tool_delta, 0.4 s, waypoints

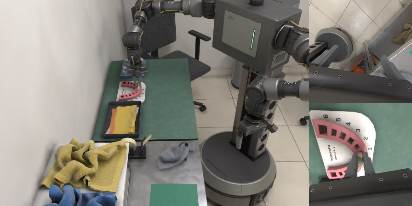R -148 1034 1473, 0 100 0, 97 0 24, 16. L 361 947 894, 0 100 1, -89 0 -45, 108. Base. Camera 1096, -3 63 78, 100 5 0

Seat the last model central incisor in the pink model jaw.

R500501509500500500484 B500500500
